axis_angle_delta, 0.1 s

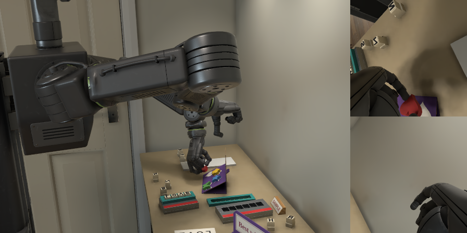R 507 -52 1052, 35 13 -93, 87 31 37, 40, tips 13 3 97, 13 76 98, 5 37 62, -9 34 56, -18 33 50. L 513 167 834, 53 -18 -83, 82 37 44, 13, tips 15 -22 91, 15 -56 92, 5 -37 53, -9 -35 47, -19 -35 43. Base. Camera 59 -1019 1408, 27 92 -28, 95 -30 -4

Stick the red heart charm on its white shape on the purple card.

right position: 0.0 0.0 0.0; gripper: 4.0; thumb: 0.0 0.0 0.1; index: 0.0 0.0 0.0; middle: 0.0 0.0 0.0; ring: 0.0 0.0 0.0; little: 0.0 0.0 0.0
left position: 0.6 -0.1 -0.7; rotation: 0.35 -0.92 0.16 0.2; gripper: 0.0; thumb: 0.1 -0.9 -0.4; index: 0.1 1.0 -0.4; middle: 0.0 0.0 0.0; ring: 0.0 0.0 0.0; little: 0.0 0.0 0.0
base: 0.0 0.0 0.0
